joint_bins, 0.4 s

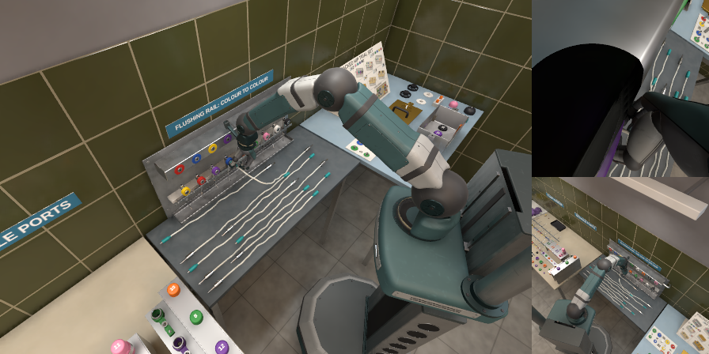R joints 20 56 80 39 109, 654 -187 151, 45 44 -78, -45 -64 -62, 8, tips 18 31 107, 18 63 108, 7 43 74. Torso joints 790. Base. Camera 335 516 983, 18 -63 -75, -96 -28 1

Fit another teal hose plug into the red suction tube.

130 110 145 127 124 18 128 129 128 128 128 128 128 128 128 128 128 128 128
